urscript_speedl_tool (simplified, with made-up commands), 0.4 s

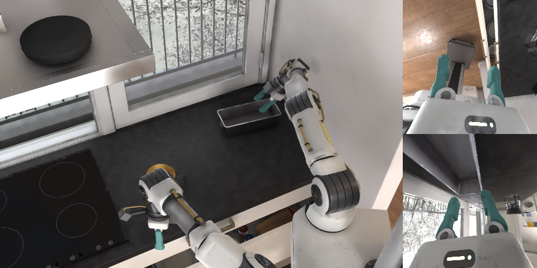R 207 1225 1312, -62 79 -5, 27 15 -95, 40. L -112 1069 667, 0 100 0, 11 0 99, 72. Camera 1355, -1 73 69, 100 1 0

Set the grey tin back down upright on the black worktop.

right: speedl(in_tool([-0.016, -0.042, -0.030, -0.10, 0.06, -0.01]), a=5)
right: rq_move(113)
left: speedl(in_tool([0.000, 0.000, 0.000, 0.00, 0.00, 0.00]), a=5)
left: rq_move(0)
